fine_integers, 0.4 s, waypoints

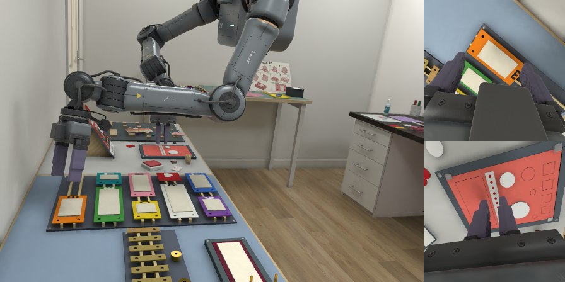R 272 -102 868, 0 0 -100, -100 5 0, 18. L 567 390 927, 13 30 -95, 45 -87 -21, 94. Base. Camera 475 1272 1276, -27 -92 -27, -96 25 10
27221,-10232,86757,-21602,22777,8,1798,56674,39032,92686,-27924,-6342,-2856,9400,0,0,0

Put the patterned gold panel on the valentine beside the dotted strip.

29742,-19870,88152,-15437,27332,-27,1798,56650,39013,92654,-27923,-6341,-2853,9400,-20,-17,-1
